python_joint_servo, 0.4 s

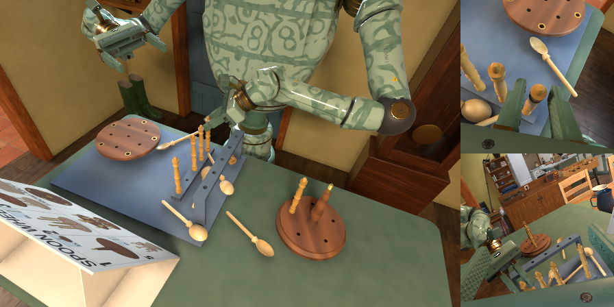R joints -9 43 12 126 -81 68 -70, 360 -202 310, 34 94 -7, 92 -35 -15, 110. L joints 47 32 -85 126 46 -60 -140, 305 -50 129, 24 -69 -68, -95 -32 0, 26. Torso joints 469. Camera 833 224 581, -68 -25 -69, -41 91 6
right.servo_j([-0.150, 0.743, 0.203, 2.194, -1.411, 1.181, -1.224])
right.gripper.move(0.110)
left.servo_j([0.817, 0.557, -1.483, 2.194, 0.804, -1.051, -2.442])
left.gripper.move(0.026)
torso.move(0.469)

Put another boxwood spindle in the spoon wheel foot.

left.servo_j([0.836, 0.558, -1.478, 2.211, 0.827, -1.072, -2.427])
left.gripper.move(0.000)
